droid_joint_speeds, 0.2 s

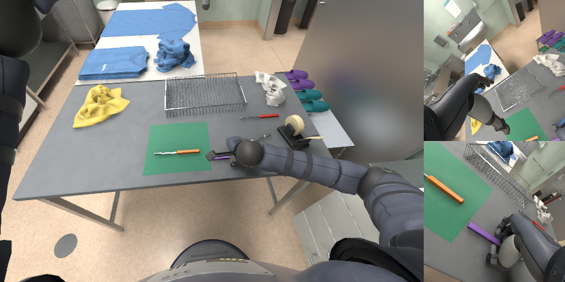R joints 38 39 -70 118 14 -80 72, 465 -116 838, 0 0 -100, 100 1 0, 13, tips 17 27 107, 17 67 108, 7 44 74, -10 41 66, -21 39 60. L joints 111 2 -71 62 67 -98 56, 610 -39 1310, 0 0 -100, -100 0 0, 96, tips 15 12 123, 21 -106 124, 4 -106 125, -13 -107 122, -28 -104 102. Torso joints 736. Base. Head -6 54. Camera 123 -8 1437, 58 -6 -81, -10 -99 0

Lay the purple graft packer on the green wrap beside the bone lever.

[0.00, 0.00, 0.00, 0.00, 0.00, 0.00, 0.00, 0.94, 0.000, 0.029, 0.004, -0.003, -0.026, 0.001, 0.000, 0.000, 0.000, 0.000, 0.000, 0.000, 0.000, 0.000, 0.000, 0.00, 0.00, 0.00, 0.00, 0.00, 0.00, 0.00, 0.00, 0.000, 0.000, 0.000, 0.000, 0.000, 0.000, 0.000, 0.000, 0.000, 0.000, 0.000, 0.000, 0.000, 0.000, 0.000, 0.000, 0.000, 0.000, 0.00, 0.00, 0.00]
